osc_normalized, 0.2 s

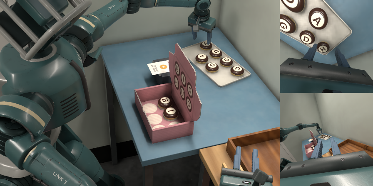R 623 -150 1124, -2 100 0, 100 2 1, 28. L 425 705 889, 6 19 -98, -93 36 1, 60. Base. Camera 541 -848 1877, -19 74 -65, 97 24 -1

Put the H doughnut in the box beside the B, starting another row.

[0.000, 0.000, 0.000, 0.000, 0.000, 0.000, 0.50, 0.052, 0.076, -0.030, 0.010, -0.009, -0.012, -0.09, 0.000, 0.000, 0.000]
